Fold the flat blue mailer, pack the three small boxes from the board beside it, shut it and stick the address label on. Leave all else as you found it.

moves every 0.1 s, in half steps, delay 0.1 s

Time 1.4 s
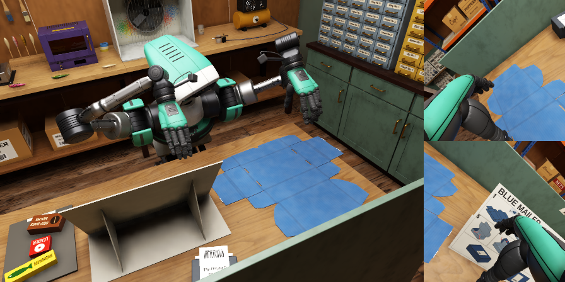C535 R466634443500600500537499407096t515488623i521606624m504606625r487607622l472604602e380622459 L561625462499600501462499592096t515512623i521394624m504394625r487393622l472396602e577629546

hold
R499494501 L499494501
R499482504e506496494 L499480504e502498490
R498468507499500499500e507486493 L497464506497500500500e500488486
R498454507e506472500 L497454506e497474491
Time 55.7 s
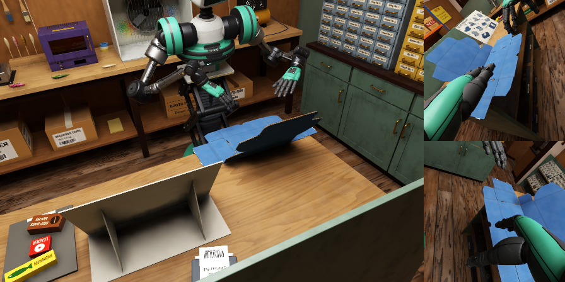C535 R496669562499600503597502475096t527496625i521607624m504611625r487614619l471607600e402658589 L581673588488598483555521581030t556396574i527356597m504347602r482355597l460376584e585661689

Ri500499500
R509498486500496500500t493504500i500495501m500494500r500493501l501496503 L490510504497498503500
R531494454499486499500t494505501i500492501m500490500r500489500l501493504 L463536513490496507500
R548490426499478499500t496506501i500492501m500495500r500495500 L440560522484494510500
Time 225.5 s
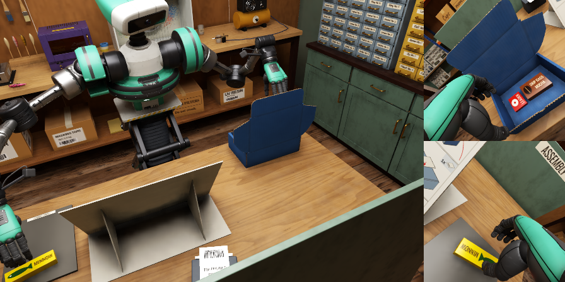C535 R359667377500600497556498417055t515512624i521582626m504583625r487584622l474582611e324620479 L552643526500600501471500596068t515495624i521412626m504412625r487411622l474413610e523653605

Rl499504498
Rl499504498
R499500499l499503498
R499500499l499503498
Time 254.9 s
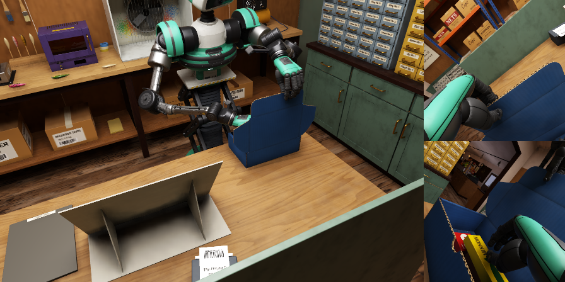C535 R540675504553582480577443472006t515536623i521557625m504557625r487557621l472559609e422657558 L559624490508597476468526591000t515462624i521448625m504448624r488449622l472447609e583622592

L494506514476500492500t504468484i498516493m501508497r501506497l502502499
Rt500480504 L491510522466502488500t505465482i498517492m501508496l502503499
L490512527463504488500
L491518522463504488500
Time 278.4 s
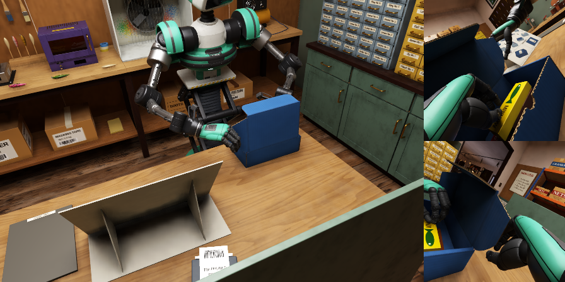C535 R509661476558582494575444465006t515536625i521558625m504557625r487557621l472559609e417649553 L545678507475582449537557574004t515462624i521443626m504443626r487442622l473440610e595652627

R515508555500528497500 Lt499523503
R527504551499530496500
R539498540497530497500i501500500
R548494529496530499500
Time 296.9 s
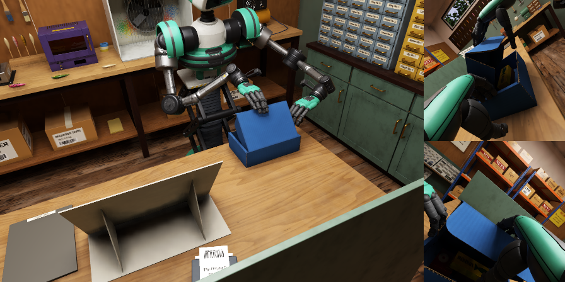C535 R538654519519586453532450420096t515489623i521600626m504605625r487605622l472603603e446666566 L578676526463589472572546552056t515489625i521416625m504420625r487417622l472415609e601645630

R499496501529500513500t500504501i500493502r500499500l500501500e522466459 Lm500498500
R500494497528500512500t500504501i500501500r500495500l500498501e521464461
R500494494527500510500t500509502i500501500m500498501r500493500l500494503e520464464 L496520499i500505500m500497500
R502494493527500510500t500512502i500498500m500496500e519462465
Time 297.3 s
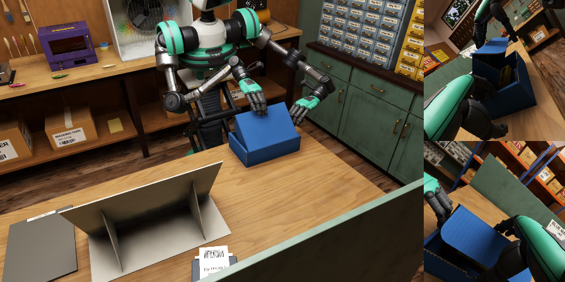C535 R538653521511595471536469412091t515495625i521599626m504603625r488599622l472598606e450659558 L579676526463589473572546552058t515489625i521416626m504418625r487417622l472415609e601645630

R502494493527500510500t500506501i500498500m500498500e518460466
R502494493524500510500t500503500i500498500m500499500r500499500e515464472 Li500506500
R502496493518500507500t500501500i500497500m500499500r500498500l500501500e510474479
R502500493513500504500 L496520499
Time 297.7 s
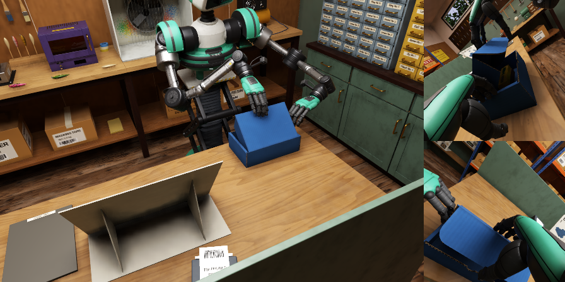C535 R538652521505599486537485408083t515502626i521599626m504600625r488597622l472595607e453653553 L578676526463589473572546552058t515489625i521416625m504417625r487417622l472415609e601645630

R503502492508500503500e502482487
R502502490508500503500i500497500m500499500r500499500e500478486 Li500507501
R502500490508500503500t500501499r500499500e500480486
R502502490508500503500i500498500m500499500r500499500e502482487 L496522499
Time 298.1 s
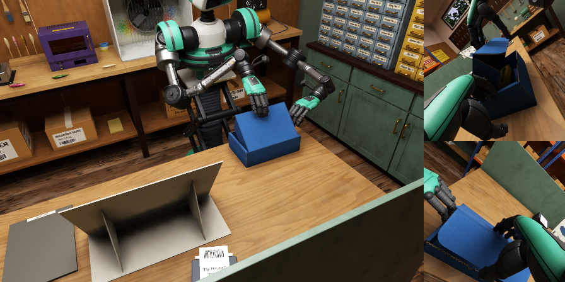C535 R538651520503600492538492408080t515503626i521597626m504599625r488595621l472595607e454649550 L578676526463589472572546552058t515489625i521416626m504417625r487417622l472415609e601645630

R503500489507500504500t500502499i500497500m500498500r500498500l500499501e502482487 Li499507500
R503500489506500503500t500502500i500496500m500497500r500497500l500497501e503482489
R504502490507500502500t500503500i500495500m500496500r500496500e502482490
R503502492t500504500i500495500m500496500r500496500l500498501e500486492
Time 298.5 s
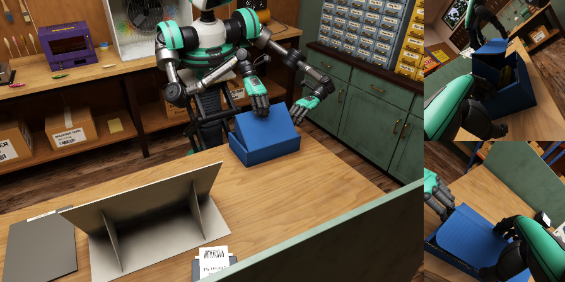C535 R539651518501600497538497407074t516506625i521593625m504596625r488592621l473590609e454644547 L578676526463589472572547552058t515489625i521416626m504417625r487417622l472415609e601646630

R503502492i500495500m500497500r500497500l499500500
R503504492496500499500t500504500i500495500m500497500r500497500l499500500 Li500507500
R502504493490500496500t500504499i500495500m500497500r500497500l500498500 Li500508499
R502506493486500494500i500495500m500496500r500496500l500497500 L496520499
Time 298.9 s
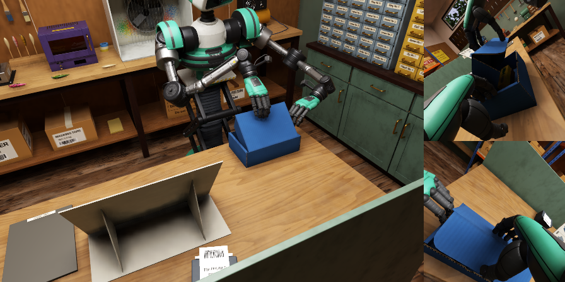C535 R540651517502600494538494408065t516511625i521589625m504592625r488588621l472589609e453644546 L578676526463589472572547552058t515489625i521416625m504417625r487417622l472415609e601646630

R500506494483500494500t500504499i500494500m500496500r500495500l500496500 L496520499
R501508496478500491500t500505500i500494500m500495500r500495500l500496500
R500510497471500487500t500506500i500495500m500496500r500496500l500496500 Lm500500501
R500512497465500487500t500506500i500495500m500496500r500496500l500497500
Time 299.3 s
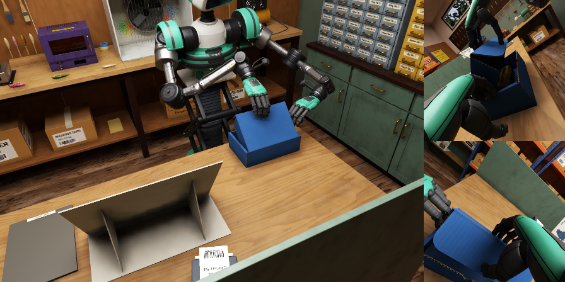C535 R540652516509597478537476410057t516514624i521585625m504586625r488582621l472584609e448647547 L578676526463589473572546552057t515489625i521417625m504417625r487417622l472415609e601646630

R501512499463500485500t500505500i500495500m500496500r500496500l500497500 Lm500499501
R501510499473500490500t500505500i500495500r500496500l500497500 Li500508501
Rt500505500i500495500m500497500r500496500l500497500
Ri500495500m500497500r500499500l500497500
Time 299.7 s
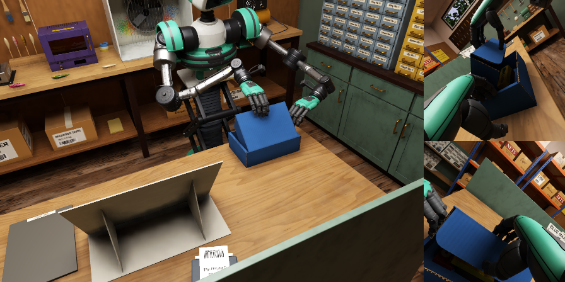C535 R540653516515591461534458416049t515518624i521581625m504582625r488579622l472580609e444650549 L578676526463589472572546552057t515489625i521417625m504418625r487417622l472415609e601646630

Rt500505499i500495500m500497500r500499500l500497500
Rt500506499i500495500m500497500r500499500l500497500
Li499509500
Ri500495500m500497500l500498500
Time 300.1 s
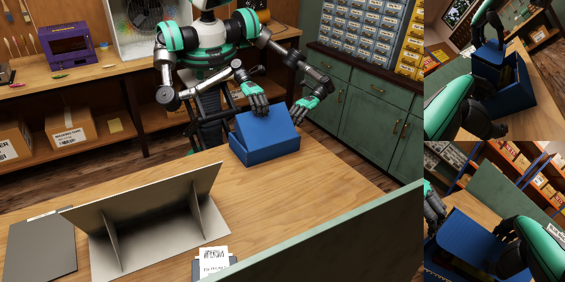C535 R540653515515591461534458416045t515520624i521579625m504580625r488578622l472576609e444650549 L578676526463589472572546552058t515489625i521417626m504417626r487417622l472415609e601646630

Ri500494500r500499500
Rt501504500i500495500 Lm500498500
R500502497499500499500t500502500i500498500m500499500
R499504499t500501500i500501500m500501500
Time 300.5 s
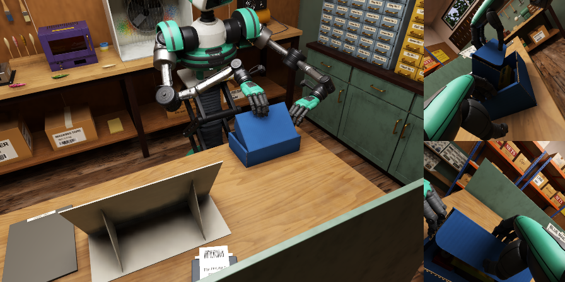C535 R540653516516591461534457416044t515520624i521578626m504579626r488578622l472575609e444650549 L578676526463589472572546552058t515489625i521417626m504417625r487417622l472415609e601646630

R499506501497500500500t500499500r500501500l500501500
R499506501496500499500t500501500i500499500m500499500r499500500l500501500 Li500509499
Rt500499500i500499500m500500499r500501500
R500504500497500497500i500500499m500501500l500501500
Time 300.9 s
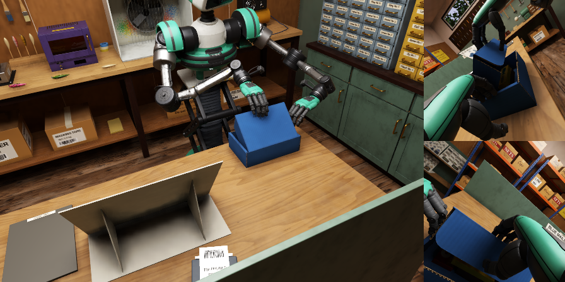C535 R540654516517589458534455417045t515520624i521580626m504580625r487578622l472576609e443650549 L578676526463589472572546552057t515489625i521417625m504417625r487417622l472415609e601646630

R499504501t500491500i500506500m500507500r500507500l500507500 Lm500498500
R499504501497500500500t500493500i500502500m500503500r500502500l500510501
R500504500497500500500t500489500i500507500m500504500r500505500l500508500
R500506500496500499500t500492500i499504500m500501500r500501500l501504500
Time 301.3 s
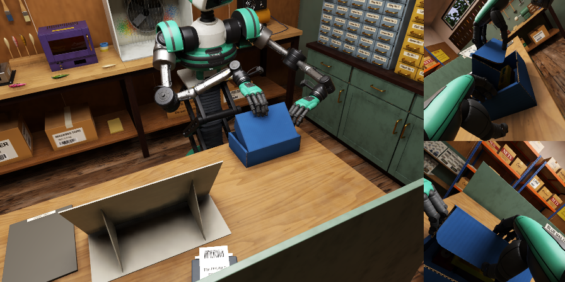C535 R539654517517588456533453418058t515512624i521585626m504585625r487583622l472586610e442651550 L578676526463589472572546552058t515489625i521417625m504417625r487417622l472415609e601646630

R499506501t500487499i499509499m500506500r500507500l501503500
R499504501499500499500t500491500i500501500m500504500r500504500
R499504501499502499500t500489499i500504500m500509500r500509499l500506498
R499504501t500499500m500507499r500508499
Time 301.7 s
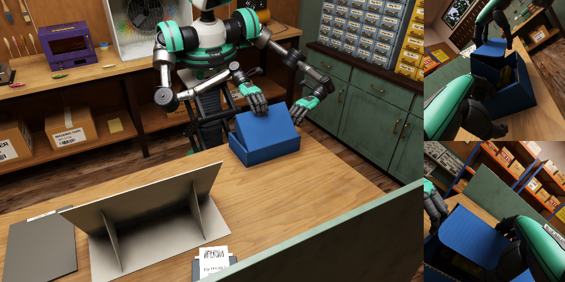C535 R539655518518587455532451419078t515499624i521591625m504592625r487590622l473588609e441652550 L578676526463589472572546552058t515489625i521417625m504417625r487417622l472415609e601646630

R500500503510500504500t500497500i500508500m500511499r500511499l499509496 Li499510500
R499494501527500510500t500501501i500505500m500503500r500503500l499505498e519486490
R499490501537500515500t500499501i500504500r500500501l499504498
R500490503539500515500t500502500r500497501l500502499
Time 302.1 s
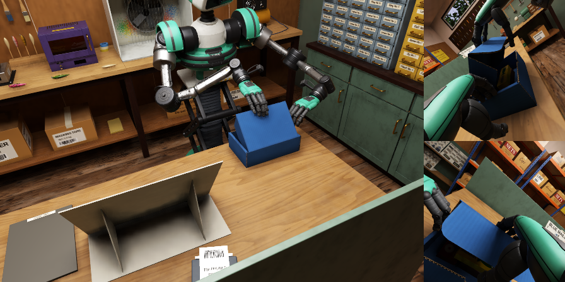C535 R538654519513594468535465413088t515497624i521600625m504600625r487598621l472595607e444650549 L578676526463589472572546552058t515489625i521417625m504416625r487417622l472415609e601645630

R501492501535500513500t500507501i500496501r500496500l499500500 Lm500500501
R501494499528500512500t500509501i500494501m500497500r500499500l500501500
R501496496520500509500r500499500 Li500509500
R502498493513500504500t500504500r500498500
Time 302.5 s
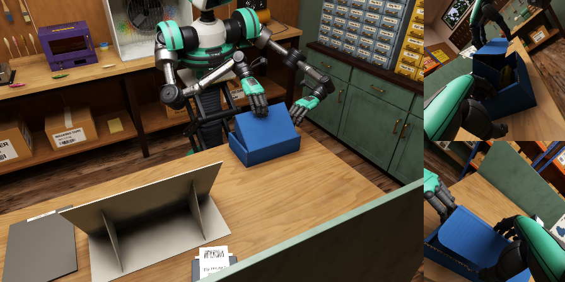C535 R538652520505599488537487408078t515505625i521598626m504598625r487596621l472594607e451647548 L578676526463589472572546552058t515489625i521417625m504417626r487417622l472415609e601645630

R503500492508500503500t500502500i500496501r500499500l500499500
R503500492508500503500t500502500m500498501r500499500
R504500490508500503500i500496500m500498500r500498500l500499501 Lm500500499
R504502490507500502500
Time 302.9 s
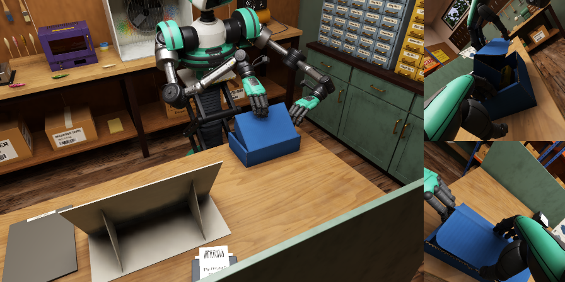C535 R539652519503600493537493407074t515507625i521596626m504596625r487595621l473593607e452646548 L578676526463589472572546552058t515489625i521417625m504417626r487417622l472415609e601645630

R503502489506500503500t500501500m500499500
R503502489507500504500t500502499i500498500m500499500r500498500l500499501
R503502492506500503500i500497500m500498500l500498501
R503502492t500502499i500497500m500498500
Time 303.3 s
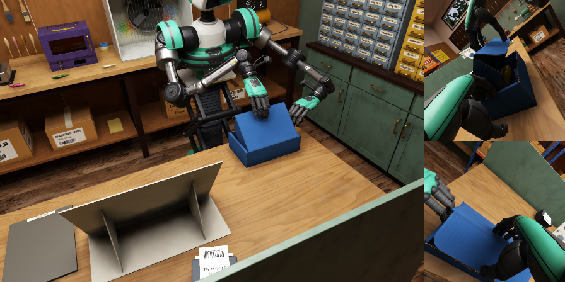C535 R539652518501600498537498407069t515509625i521593626m504594625r487592621l473592608e454645547 L578676526463589472572546552058t515489625i521417625m504417625r487417622l472415609e601645630

R503502492496500499500t500504500i500495500m500496500r500498500l500497501
R503504492490500496500t500504500i500495500m500496500l500496501
R503506494486500494500t500504500i500495500m500496500l500496500
R501506496486500494500t500504500i500495500m500496500r500499500l500497500
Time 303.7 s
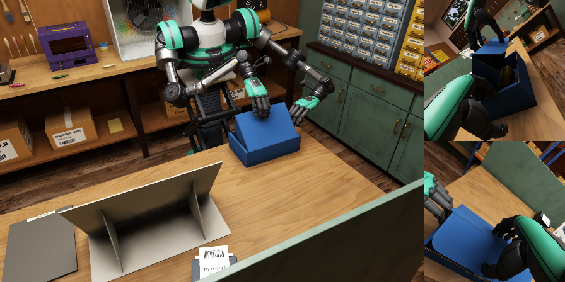C535 R540652517503600492537491407062t515512625i521589625m504590625r487590621l473587609e453646547 L578676526463589472572546552058t515489625i521417625m504417625r487417622l472415609e601645630

R501508496478500491500t500505500r500499500l500498500
R500512497469500488500t500505500i500496500m500497500l500498500e465514504
R500512497463500485500t501505499i500495500m500497500r500499500l500497500e459516504
R500512497463500485500t501504499i500495500m500497500r500499500l500497500e462516506
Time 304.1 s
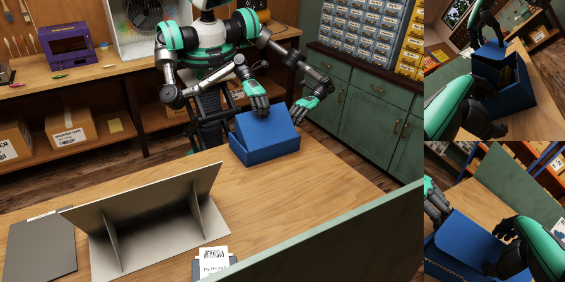C535 R540653516511595472535470411053t515517624i521584625m504586625r488589621l473584609e447648548 L578676526463589472572546552058t515489625i521417625m504417625r487417622l472415609e601646630

R501510499473500490500t500504500i500495500m500496500l500497500
Rt500504500m500496500r500499500l500497500
Ri500496500r500499500l500497500
Rt501504500i500495500m500497500l500497500 Li500509501
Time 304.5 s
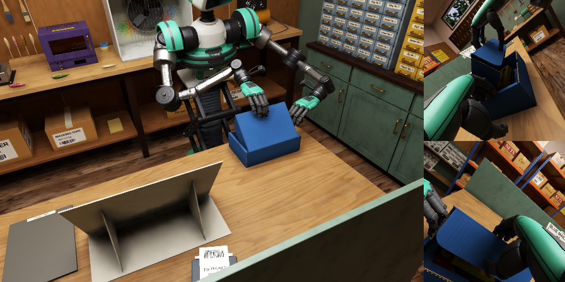C535 R540654516516591461533458416047t515520624i521582626m504582625r488588621l473580609e444650549 L578676526463589472572546552058t515489625i521417625m504417625r487417622l472415609e601646630

Rr500499500
Rt501505500r500499500l500498500
Rt501505499i500495499m500497499l500498500 Li500509500
Rt501505499m500497500r500499500 Li500509499
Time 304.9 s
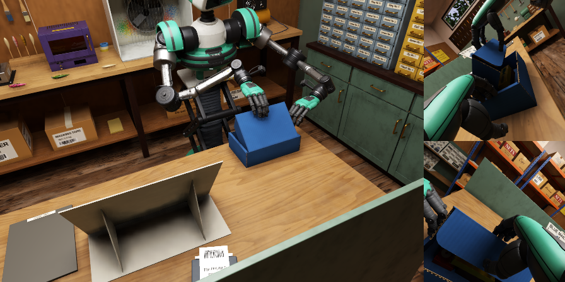C535 R540654515516591461533458416045t515521624i521580626m504581625r488587621l473577609e444650549 L578676526463589472572546552057t515489625i521417626m504417625r487417622l472415609e601646630

Rt501505499
Rr500499500l500499500
Ri500495500r500499500
R500506497496500499500t500505499m500497499
R499512501492500497500r500499500
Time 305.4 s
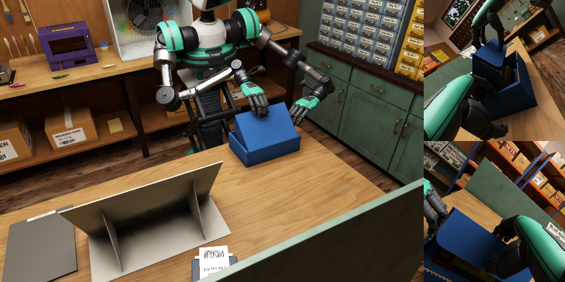C535 R540654515516591461533458416043t515522624i521579625m504580625r488586621l473576609e444650549 L578676526463589472572546552057t515489625i521417626m504417625r487417622l472415609e601646630

R499518504490500496500l500499500
R499518504489500494500r500499500 Li500508499
R497520506489500494500r500499500
R497520506487500496500
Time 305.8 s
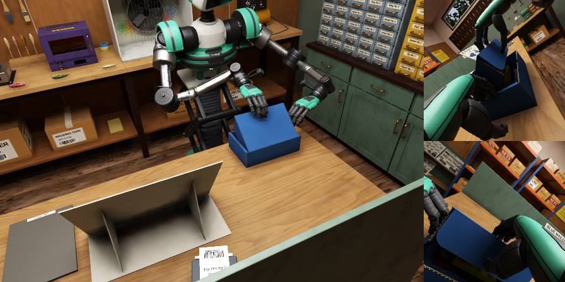C535 R540656516518587455532451419041t515523624i521578625m504579625r488585621l473575609e441652550 L578676526463589472572546552058t515489625i521417625m504417625r487417622l472415609e601646630

R496524507486500494500r500499500
R496530510483500494500
R496536510483500494500 Li500509500
R496536510486500494500r500499500
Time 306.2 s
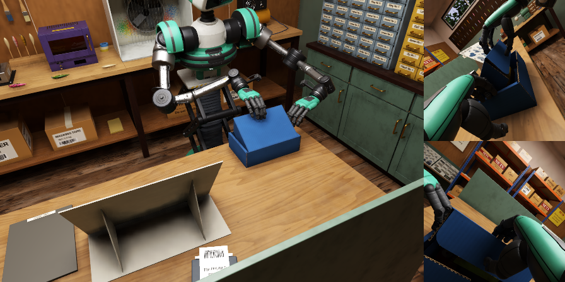C535 R539661519522580444530440426040t515523624i521578625m504578625r488584621l473575609e437655553 L578676526463589472572546552058t515489625i521417625m504417625r487417622l472415609e601646630

R497528508494500497500
R497516506507500502500
R499508504515500507500t500501500i500498500m500499500
R499506504520500509500t500499500i500501500m500501500r500501500e507492493
